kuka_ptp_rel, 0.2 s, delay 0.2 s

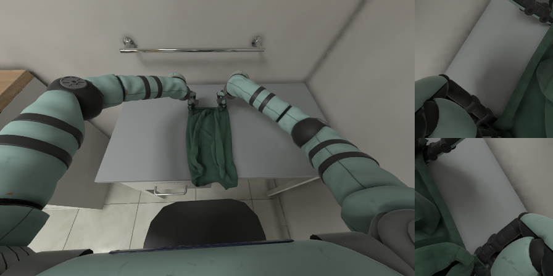R joints 62 28 -47 67 66 -75 44, 629 -106 206, -12 -4 -99, 93 34 -12, 1, tips 11 28 104, 18 42 105, 2 40 106. L joints 90 28 -100 61 86 -43 57, 635 46 206, -8 3 -100, -93 34 9, 1, tips 12 -29 105, 18 -43 106, 4 -42 107. Torso joints 233. Base. Head -3 52. Camera 137 -4 732, 51 -3 -86, -5 -100 1

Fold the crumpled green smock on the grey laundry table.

R: PTP_REL {A1 0.03, A2 1.71, A3 0.72, A4 4.08, A5 0.36, A6 -2.05, A7 2.35}
R: GRIP(0.0)
L: PTP_REL {A1 1.89, A2 2.19, A3 0.27, A4 4.05, A5 -0.16, A6 -1.82, A7 2.58}
L: GRIP(0.0)
